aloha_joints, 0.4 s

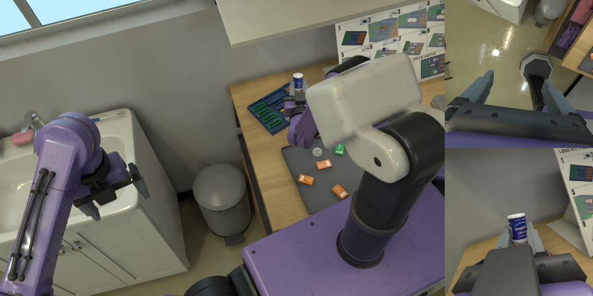R joints 108 -10 5 91 -115 -90 -166, 661 -256 928, 89 -45 -3, -45 -89 0, 31. L joints 159 80 60 120 9 -158 -67, 340 341 1205, 0 0 -100, 0 -100 0, 94. Torso joints 768. Base. Camera -71 197 1827, 56 -12 -82, -39 -91 -14
[2.768, 1.390, 1.049, 2.091, 0.160, -2.762, -1.164, 1.00, 1.891, -0.167, 0.088, 1.581, -1.999, -1.570, -2.892, 0.33, 0.768, 0.000, 0.000, 0.000]

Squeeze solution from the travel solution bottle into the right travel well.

[2.768, 1.390, 1.049, 2.091, 0.160, -2.762, -1.164, 1.00, 1.891, -0.167, 0.087, 1.581, -1.999, -1.571, -2.891, 0.01, 0.768, 0.000, 0.000, 0.000]
